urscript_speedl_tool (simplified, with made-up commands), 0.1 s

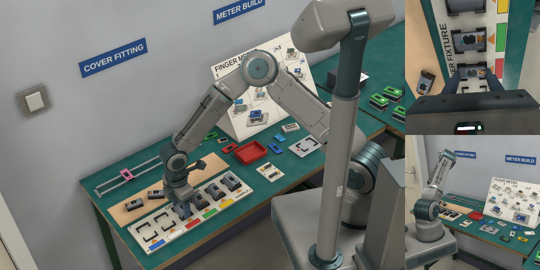R -161 1144 1051, -1 100 1, 58 1 -82, 55. Base. Camera 1174, -5 63 78, 100 8 0

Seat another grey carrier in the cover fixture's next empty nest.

speedl(in_tool([0.000, 0.000, 0.000, 0.00, 0.00, 0.00]), a=5)
rq_move(95)
set_base([0.000, 0.000, 0.00])
